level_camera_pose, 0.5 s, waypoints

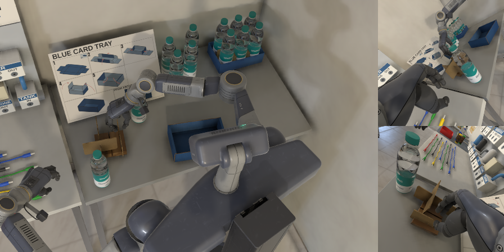R -163 1506 963, 3 99 -12, -98 0 -22, 17, tips 15 31 124, 23 63 125, 7 62 126, -10 40 66, -21 40 59. L -362 1442 689, 15 93 34, -37 38 -85, 26, tips 15 -26 124, 23 -67 125, 6 -67 125, -10 -40 66, -22 -39 59. Base. Camera 1635, 6 84 54, 100 -7 0
R459876491503599488402500478017t500500500i500500500m500500500r500500500l500500500 L409861422515593534463538415026t500500500i500500500m500500500r500500500l500500500 B500500500

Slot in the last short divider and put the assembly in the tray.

R459888491503599488403500477016r500500499l500500499
